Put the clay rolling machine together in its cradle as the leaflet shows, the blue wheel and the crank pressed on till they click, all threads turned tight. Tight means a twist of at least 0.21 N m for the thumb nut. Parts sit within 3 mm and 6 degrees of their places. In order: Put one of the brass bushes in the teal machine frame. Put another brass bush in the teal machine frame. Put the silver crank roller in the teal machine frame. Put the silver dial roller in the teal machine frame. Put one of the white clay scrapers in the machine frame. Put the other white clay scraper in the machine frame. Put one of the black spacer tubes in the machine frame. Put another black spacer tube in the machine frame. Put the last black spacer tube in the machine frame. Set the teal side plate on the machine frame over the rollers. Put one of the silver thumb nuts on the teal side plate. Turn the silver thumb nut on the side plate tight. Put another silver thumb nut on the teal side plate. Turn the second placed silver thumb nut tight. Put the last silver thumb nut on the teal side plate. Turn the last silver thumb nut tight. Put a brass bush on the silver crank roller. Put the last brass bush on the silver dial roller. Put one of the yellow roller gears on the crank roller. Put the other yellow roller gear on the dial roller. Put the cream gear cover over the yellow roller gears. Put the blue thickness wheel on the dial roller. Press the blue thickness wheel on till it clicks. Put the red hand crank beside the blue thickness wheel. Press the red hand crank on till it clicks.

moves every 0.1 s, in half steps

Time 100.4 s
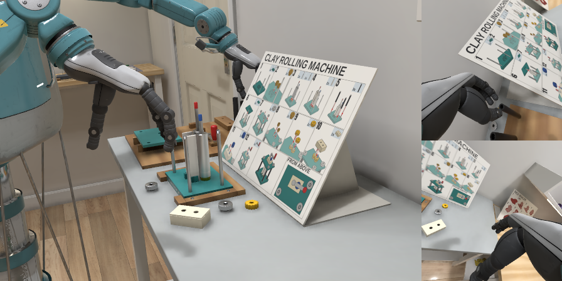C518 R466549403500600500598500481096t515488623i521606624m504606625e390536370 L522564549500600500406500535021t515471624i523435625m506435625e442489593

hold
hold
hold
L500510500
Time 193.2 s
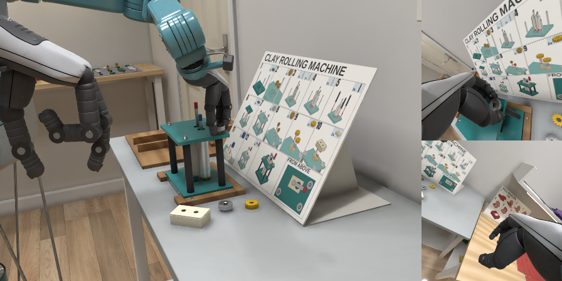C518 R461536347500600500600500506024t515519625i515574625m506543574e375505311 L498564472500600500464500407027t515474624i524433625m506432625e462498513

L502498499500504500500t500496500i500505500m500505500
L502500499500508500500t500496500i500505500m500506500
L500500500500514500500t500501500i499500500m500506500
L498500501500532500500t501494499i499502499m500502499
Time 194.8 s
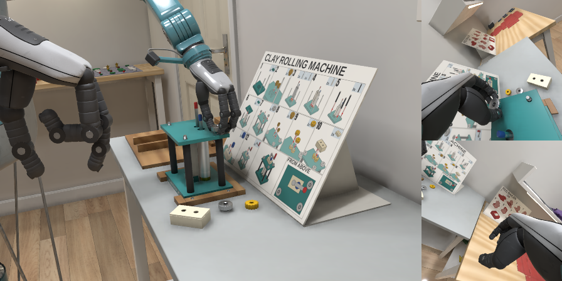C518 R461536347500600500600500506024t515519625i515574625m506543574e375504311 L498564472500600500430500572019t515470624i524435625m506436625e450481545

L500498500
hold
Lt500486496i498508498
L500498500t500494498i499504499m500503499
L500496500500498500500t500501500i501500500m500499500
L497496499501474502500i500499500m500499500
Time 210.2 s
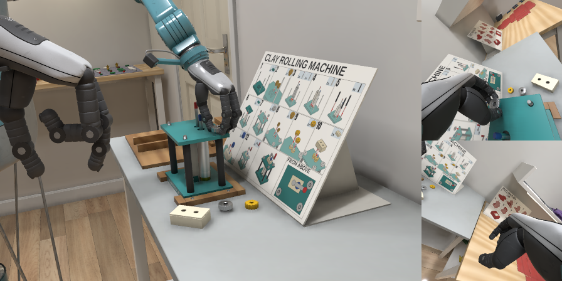C518 R461536347500600500600500506024t515519625i515574625m506543574e375505311 L498564473500600501421499561018t516469624i524435625m506437625e450483546

L500498500498534501500
Lt501474490i497513495
L499498498t500480493i498510497m500511496
Lt500482494i498509497m500510496
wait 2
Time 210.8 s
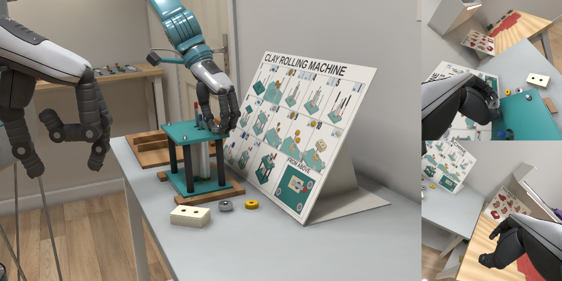C518 R461536347500600500600500506024t515519625i515574625m506543574e375505311 L498564472500600500431500572019t516470624i523435625m506437625e451480545

L497496499
hold
Lt500480493i499510497
Lt501477492i499511496m500512495
Lt501475491i498513496m500513495
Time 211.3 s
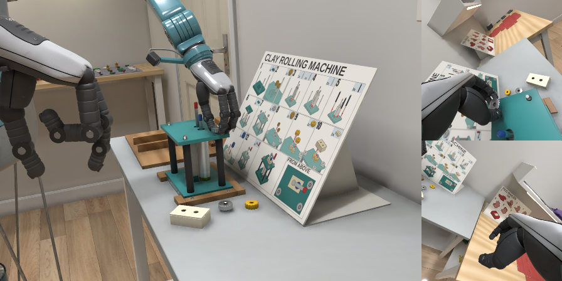C518 R461536347500600500600500506024t515519625i515574625m506543574e375505311 L498564472499600500431500572019t515470624i524435625m506436625e451480545

Lt501478493i498511497m500511496
L497494499t500492498i499504499m500504498
L497494499500496500500t500501500i500499500m499500500
L496494500500468500500t500501500i500499500m500499500
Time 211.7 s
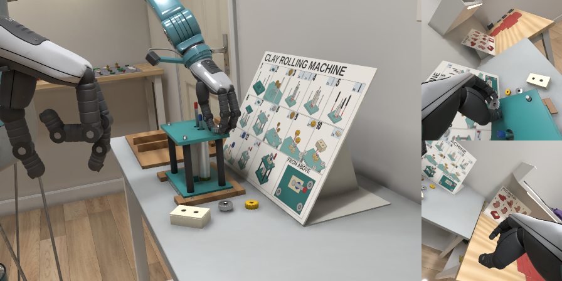C518 R461536347500600500600500506024t515519625i515574625m506543574e375505311 L498564472499600500430500571021t514471624i524434625m506435626e451480545

L497496499502434499500t501502500i500498500m500499500
L500498500502410499500t501502500i500498500m500499499
L502498499499398498500t501505500i500495500m500496499
L500500500499392498500t500505500i500495500m500495499e533528442
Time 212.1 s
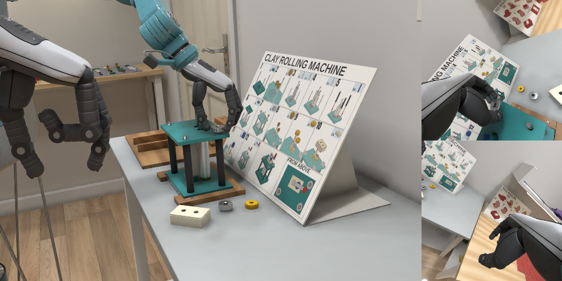C518 R461536347500600500600500506024t515519625i515574625m506543574e375505311 L498563472499600500402499519027t515474624i524431625m506432626e452488542

L500500500502390499500i500498500m500496499
L500500500502392499500m500499500
L500504500502392499500e533530412
L500504500502392499500
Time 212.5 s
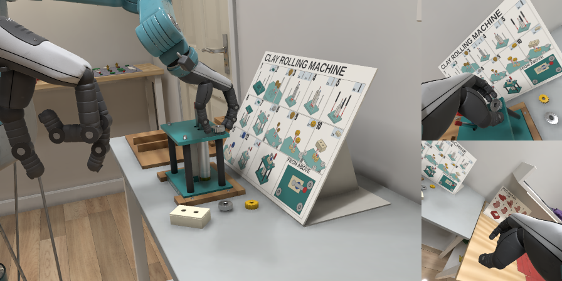C518 R461536347500600500600500506024t515519625i515574625m506543574e375505311 L498563472500600499425500434034t515477624i524429625m506428625e460494526

L499504498503392501500
L497504499501416502500e510522438
L497502499500460500500
hold
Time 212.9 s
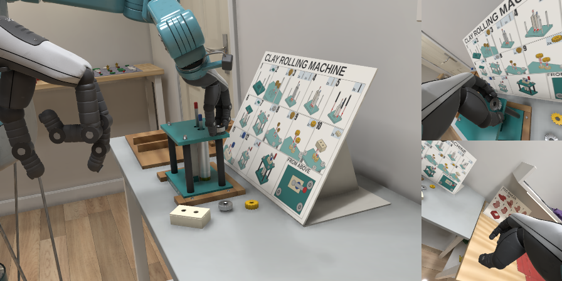C518 R461536347500600500600500506024t515519625i515574625m506543574e375505311 L498564472500600499464499407034t515477624i524429625m506428626e462498513

hold
hold
hold
hold
L503502501
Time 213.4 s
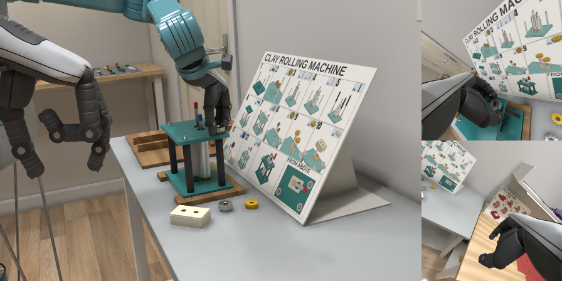C518 R461536347500600500600500506024t515519625i515574625m506543574e375505311 L498564472500600500463500407034t515477624i524429625m506428626e462498513

hold
L501500502
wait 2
Lt500497500i500503500m500503500
Lt500495500i500505500m500505500
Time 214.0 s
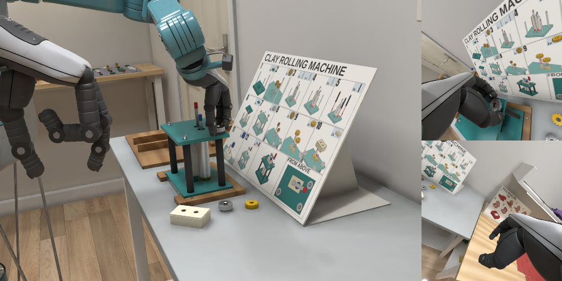C518 R461536347500600500600500506024t515519625i515574625m506543574e375505311 L498564472500600500463500407032t515477624i524430625m506429626e462498513

Li500505500m501505500
Lt500496500i500505500m501505500
Lt500499500i500505500m500505500
Lt500501500i500501500m500506500
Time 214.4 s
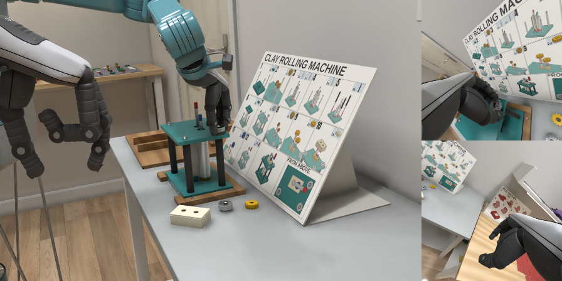C518 R461536347500600500600500506024t515519625i515574625m506543574e375505311 L498564472500600500463500407023t515474625i524435626m507436626e462498513

Lt501494499i499503499m500503499
Lt502482495i499507497m499506496
Lt502478493i499509497m499508495
Lt502480494
L500500500500502500500t501480494i498510497m500509497
L500500500500514500500i498511497
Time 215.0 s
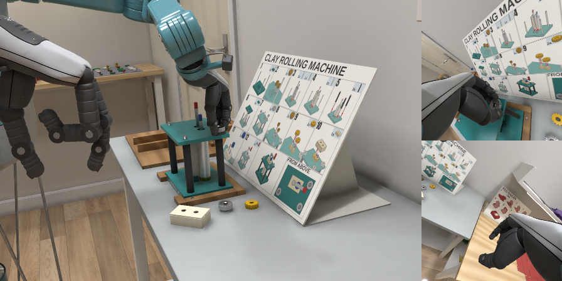C518 R461536347500600500600500506024t515519625i515574625m506543574e375505311 L498564472500600500463500407019t515471624i524436625m506436625e462498513

L500500500500532500500t501480493
L500500500500560500500t502479493m500510496
L501500502500584500500
L501500502500596500500t502478493i498512497m500511496e482470571
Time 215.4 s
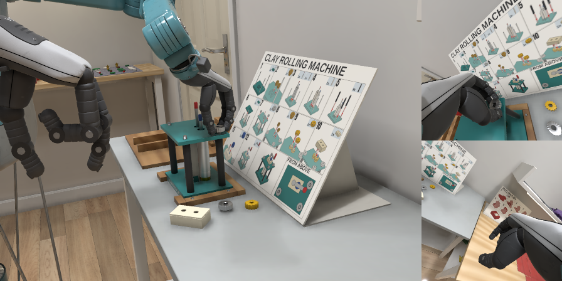C518 R461536347500600500600500506024t515519625i515574625m506543574e375505311 L498564472500600500428500430019t515471624i524436625m506436625e461496522

L500500500500594500500t502475491i498513496m499512495
L500500500500578500500t503473489i497514495m499513494
L498500501500560500500t503473490
L498500501500552500500e482482541
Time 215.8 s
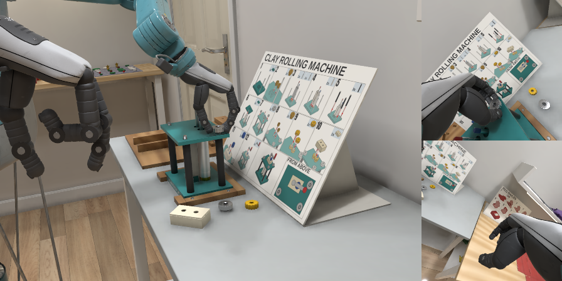C518 R461536347500600500600500506024t515519625i515574625m506543574e375504311 L498564472500600500402500482019t515470624i524436625m506437625e456491535

L501500502500550500500
L501500502498550501500
L501498502498550501500
L501498502500550500500
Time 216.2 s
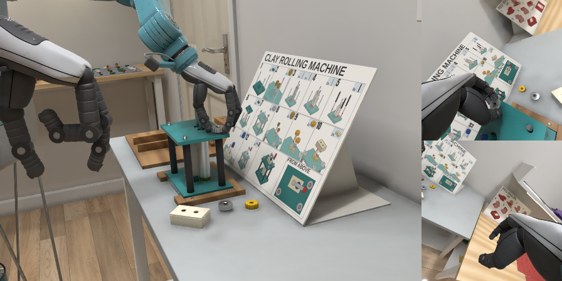C518 R461536347500600500600500506024t515519625i515574625m506543574e375505311 L498564472500600500402500520019t515470624i523436625m506437625e452488542

L500500500500550500500e488480520
L500500500500550500500
L498500501501550502500
L499500503501550502500
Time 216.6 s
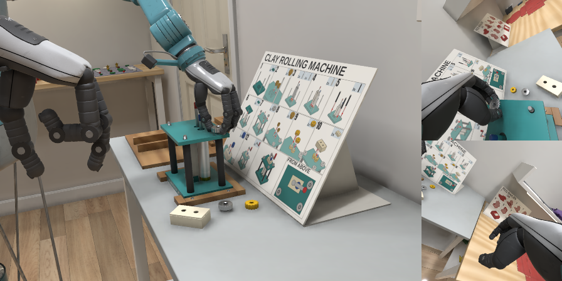C518 R461536347500600500600500506024t515519625i515574625m506543574e375505311 L498564472500600500416500555019t515470624i523436625m506437625e450484546

L498500501500546500500
L500498500500530500500
hold
hold
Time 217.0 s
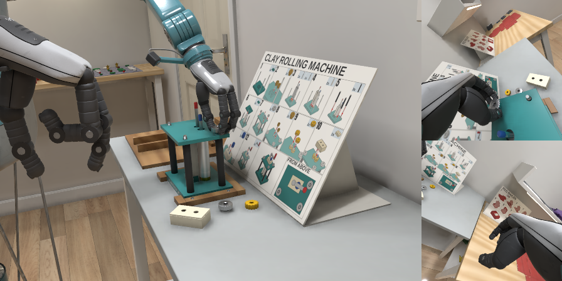C518 R461536347500600500600500506024t515519625i515574625m506543574e375505311 L498564472500600500431500572019t515470624i523436625m506437625e450481545

hold
Lt501474490m500512495
hold
L498498501
hold
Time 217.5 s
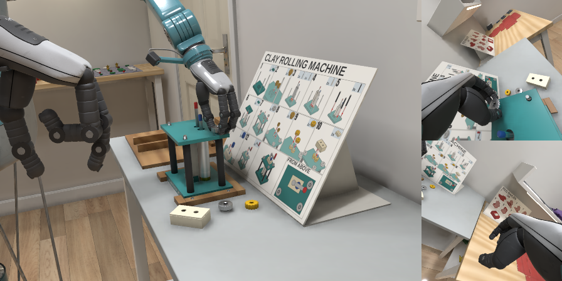C518 R461536347500600500600500506024t515519625i515574625m506543574e375505311 L498564472500600500431500572019t514470624i523436625m506436625e450481545

hold
L498496501t501486496i499507498m500507498
L498494501500494500500t501500500i500501500m500501500
L498496501500462500500t500501500i500499500m500499500
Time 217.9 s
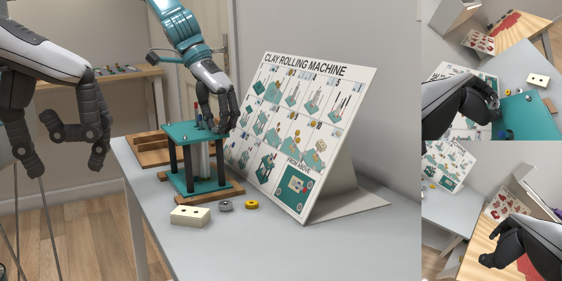C518 R461536347500600500600500506024t515519625i515574625m506543574e375505311 L498564472500600500430500571021t514471624i524435626m506435626e450481546

L498496501500426500500t500501500i500499500m500499499
L498496501500406500500t500502500i500498500m500499499
L500498500499400498500t500503500i499498500m500499499
L502500499501400497500t501506500i499495499m500496499
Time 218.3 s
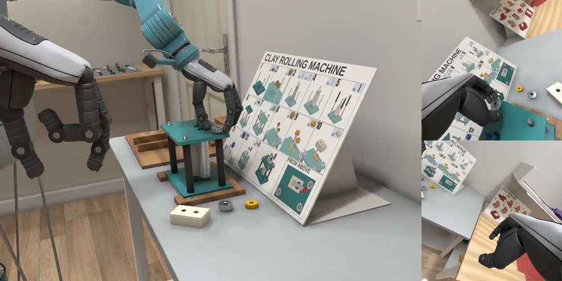C518 R461536347500600500600500506024t515519625i515574625m506543574e375505311 L498563472500600500401500516026t514473624i524432626m506432625e452489542

L502502499502400499500e537526430
L499504498500400500500t501503500i501498500m500497500
L499504496500406500500e533516419
L497504499503440501500
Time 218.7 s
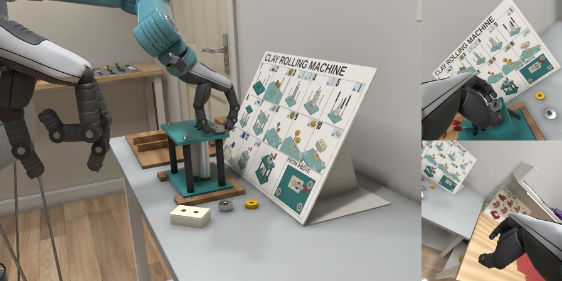C518 R461536347500600500600500506024t515519625i515574625m506543574e375505311 L498564472500600499416500446034t515478624i524428625m506429625e459494527

L498502501503476501500
L498500501
L500500500
hold
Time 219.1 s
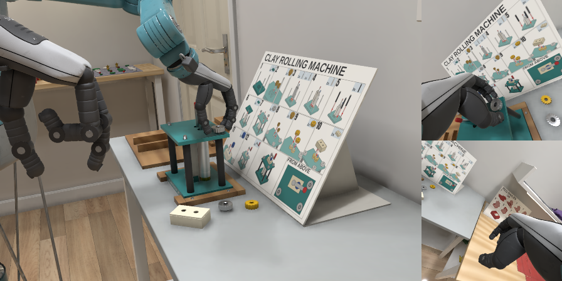C518 R461536347500600500600500506024t515519625i515574625m506543574e375505311 L498564472500600500422500437034t515478624i524429626m506428625e460495524

hold
L500502500
L502502499
hold
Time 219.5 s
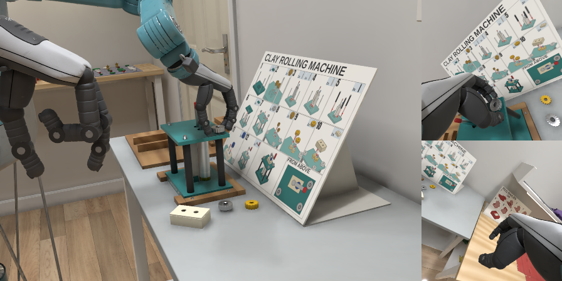C518 R461536347500600500600500506024t515519625i515574625m506543574e375504311 L498564472500600500422500437034t515478624i524429626m506428625e460495524

hold
hold
Lt500495500i500506500m500505500
hold
Lt500495500i500506500m500505500
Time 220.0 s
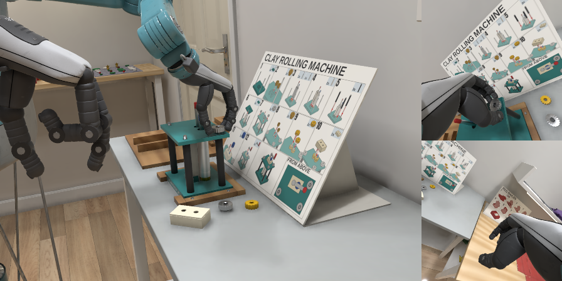C518 R461536347500600500600500506024t515519625i515574625m506543574e375504311 L498564472500600500422500438026t515474624i524433626m506432625e460495524

Lt500496500i500506500m500505500
Lt500501500i500501500m500505500
Lt500497499i499503499m500501499
Lt501485496i498508497m500505497
L497502499t502479494i498511497m500508497
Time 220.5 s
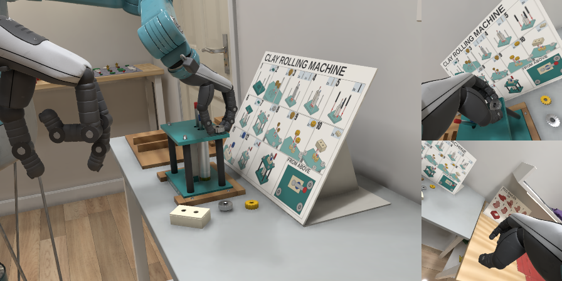C518 R461536347500600500600500506024t515519625i515574625m506543574e375504311 L498564472500600500422500437021t515472624i524436625m506435625e460495524

L497500499500508500500t502481494m500508497
L498500501500520500500t502481494i498512497m499509497
L498500501500524500500i498513496m499510496
L500500500500516500500t501481494
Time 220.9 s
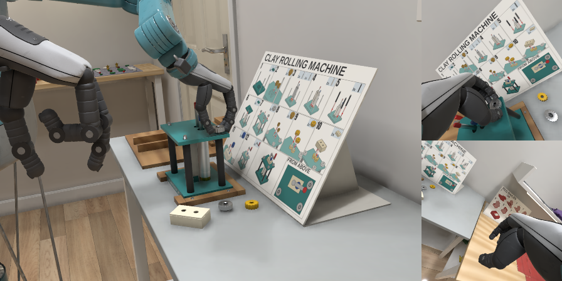C518 R461536347500600500600500506024t515519625i515574625m506543574e375504311 L498564472500600500415500447020t516471624i524435626m506436625e459494526

L500500500500516500500t501478493i498515495m500510496
L500500500500532500500t501477492m500511496
L500500500498540501500e489484532
L498500501498532501500
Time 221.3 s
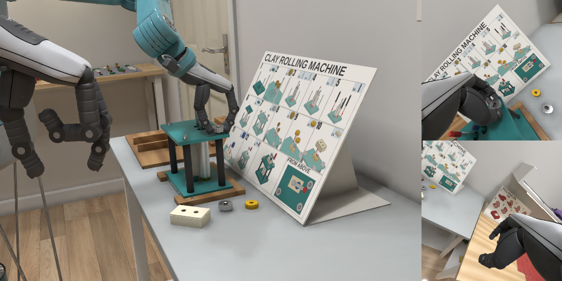C518 R461536347500600500600500506024t515519625i515574625m506543574e375504311 L498564472500600500405500468019t516470624i525436626m506436625e458492531

L500500500500522500500
L500500500500518500500t501476491i497515495m500511495
L500500500500518500500t501474490
L500500500500518500500
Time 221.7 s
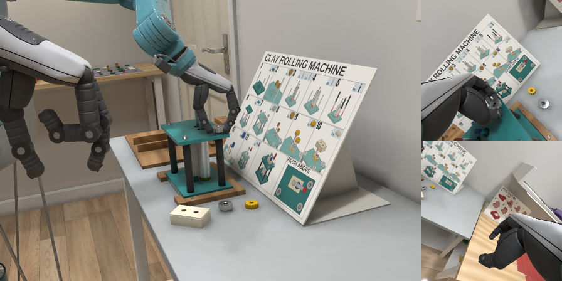C518 R461536347500600500600500506024t515519625i515574625m506543574e375504311 L498564472500600500402500480019t516470624i524436626m506436625e456491534

L500500500500524500500
L500500500500538500500
L500500500500548500500t501477492m500510496
L500500500498552501500t500483494i498511496m500508497e483482532
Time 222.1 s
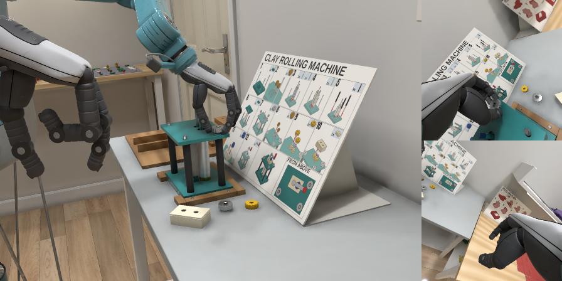C518 R461536347500600500600500506024t515519625i515574625m506543574e375504311 L498564472500600500400500507019t516470624i524436626m506436625e453490540

L500500500498554501500
L500500500500554500500
L498500501500552500500i498511497m500507497
L498500501500552500500
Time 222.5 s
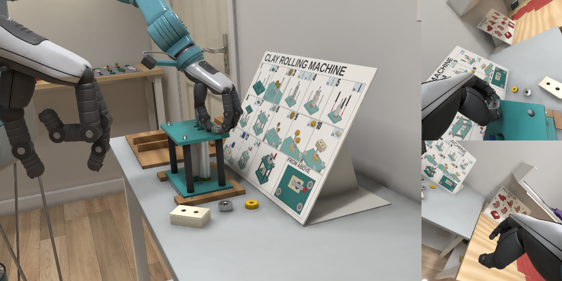C518 R461536347500600500600500506024t515519625i515574625m506543574e375505311 L498564472500600500413500549019t515471624i524436626m506436625e450486545

L498500501500554500500t500481494m500508497e498470505
L498500501501554502500i498512496
L500500500501552502500t501480494i498513496m500510497e507474491
L501500502500550500500t502478492i497514495m500511495
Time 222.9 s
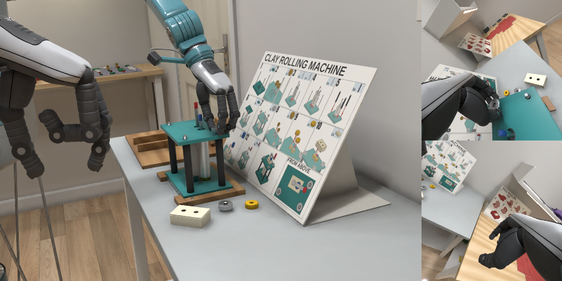C518 R461536347500600500600500506024t515519625i515574625m506543574e375505311 L498564472500600500439500579019t515470624i525436626m506436625e450480545

L501500502500548500500e504504494
L501500502500548500500
L501500502500552500500t501474491i498515495m500511496
L500500500500556500500t500475491
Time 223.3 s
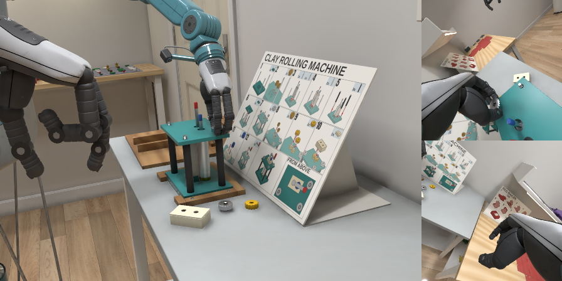C518 R461536347500600500600500506024t515519625i515574625m506543574e375504311 L498564472500600500471500596019t516470624i524436626m506436625e451484544

L500498500500556500500
L498498501500554500500
L498498501500554500500
L500500500500554500500
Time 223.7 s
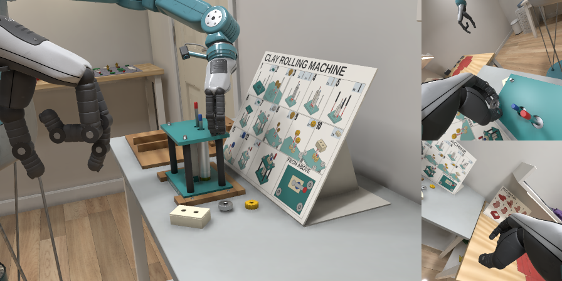C518 R461536347500600500600500506024t515519625i515574625m506543574e375504311 L498564472500600500511500599018t516470624i525436626m506436625e453491540

L500500500500554500500
L500498500500554500500
L497500499500554500500e526504449
L498500501500554500500
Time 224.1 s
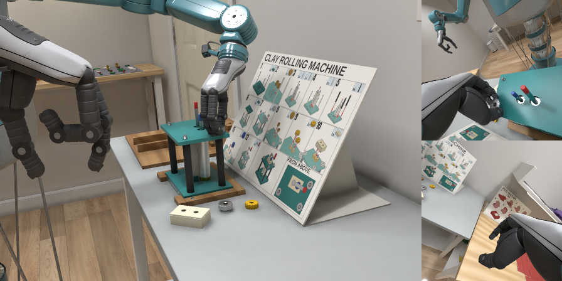C518 R461536347500600500600500506024t515519625i515574625m506543574e375504311 L498564472500600499549501587018t518470624i525436626m506437625e458494531

L498498501502552499500t496475490i497516494
L498498501502538499500
L498500501500526500500
L500500500500496500500
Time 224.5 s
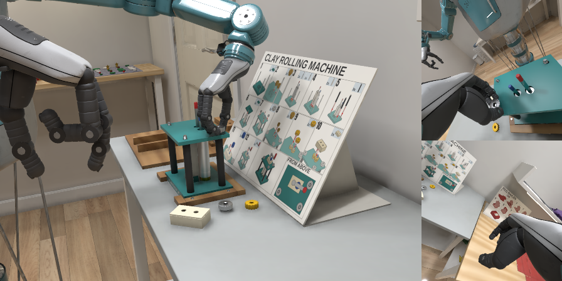C518 R461536347500600500600500506024t515519625i515574625m506543574e375505311 L498564472500600499568501574018t519470624i524436625m505438625e461495522

hold
Lt494475491
L500500500500500500500
hold
L500498500500500500500t496482494i498511497m500507497
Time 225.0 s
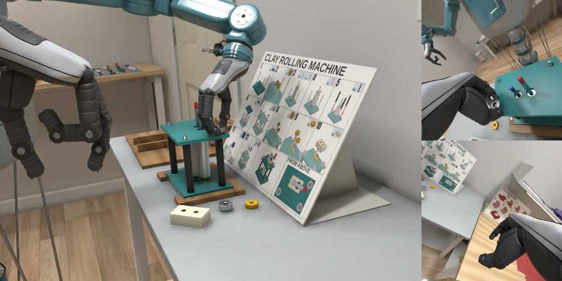C518 R461536347500600500600500506024t515519625i515574625m506543574e375505311 L498564472500600500563500578018t518470624i524437625m506437625e460495524

L498496501500494500500t499495498i499503499m500502499
L499492503500486500500t500501500i500499500m500499500
L499494503500470500500t500501500i500499500m500499500
L500496500500462500500t500501500i500499500m500499500
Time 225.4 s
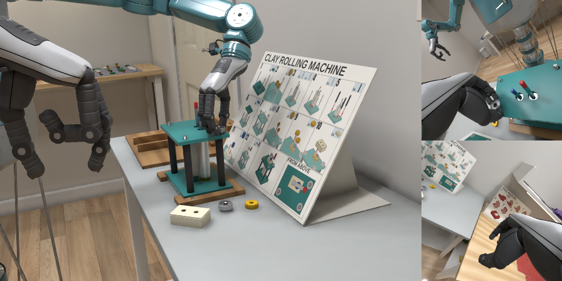C518 R461536347500600500600500506024t515519625i515574625m506543574e375505311 L498564472500600500556500583022t518472624i524435626m505435625e459494528

L501500502494474502500t500502500i500498500m500499500
L501502504491490504500t500506500i500494500m500495500
L501502502493498503500t499505500m501493500
L500500500t498503500
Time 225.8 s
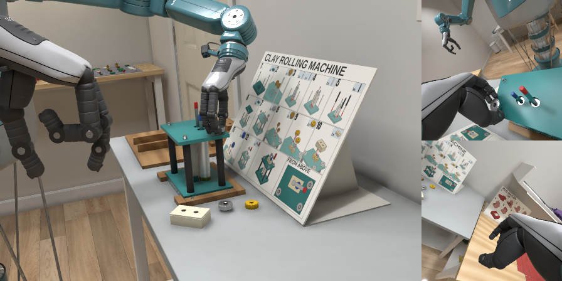C518 R461536347500600500600500506024t515519625i515574625m506543574e375505311 L498563473498600496542505591030t517476624i525431626m505431625e457495532

Li499499500m501498500
hold
Lm500501500
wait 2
Lt499497500i500505500m500503500
Lt499496500i500506500m500505500
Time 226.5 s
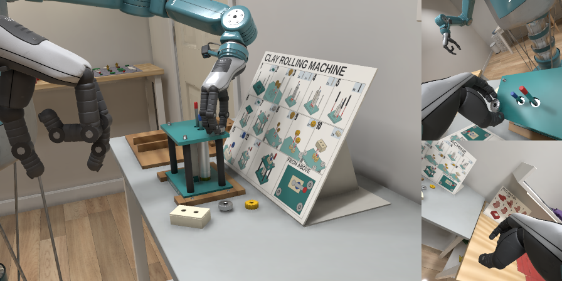C518 R461536347500600500600500506024t515519625i515574625m506543574e375505311 L498563473498600495542505590032t515477624i524430626m506429625e457495532

Lt500496500i500506500m500505500
Lt500496500i500506500m500505500
Lt500496500i500501499m500505500
Lt500496500m500501500
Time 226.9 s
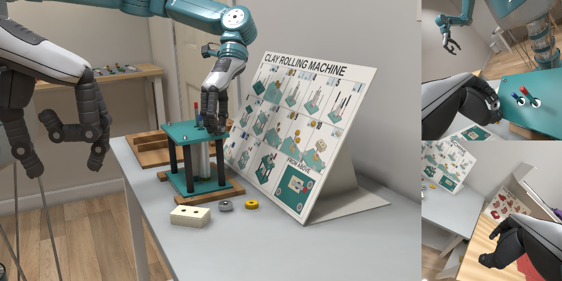C518 R461536347500600500600500506024t515519625i515574625m506543574e375505311 L498563472498600495542505590023t515473624i524434626m506435626e457495532

Lt500495499i499506499m500503499
Lt502483495i498513497m500509496
Lt502477492i498516496m499513495
Lt503476491i498515495m499513494
L501500502500502500500i498515495
L501500502500508500500
